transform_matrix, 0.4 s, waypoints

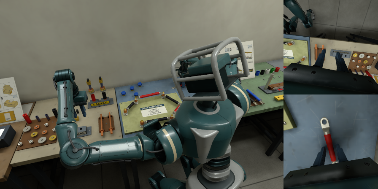R 524 -358 18, 0 0 -100, 95 -32 0, 33. L 371 449 267, 0 -1 -100, 43 90 -1, 33. Base. Camera -287 474 822, 69 -38 -62, -52 -85 -6
right matrix: 0.321 0.947 -0.001 0.524 0.947 -0.321 0.002 -0.358 0.002 -0.002 -1.000 0.018; gripper: 0.033
left matrix: -0.902 0.433 -0.005 0.371 0.433 0.902 -0.006 0.449 0.002 -0.007 -1.000 0.267; gripper: 0.033
base: 0.000 0.000 0.000

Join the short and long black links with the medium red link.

right matrix: 0.321 0.947 -0.001 0.524 0.947 -0.321 0.002 -0.358 0.001 -0.002 -1.000 0.015
left matrix: -0.902 0.432 -0.005 0.371 0.432 0.902 -0.006 0.449 0.002 -0.007 -1.000 0.267
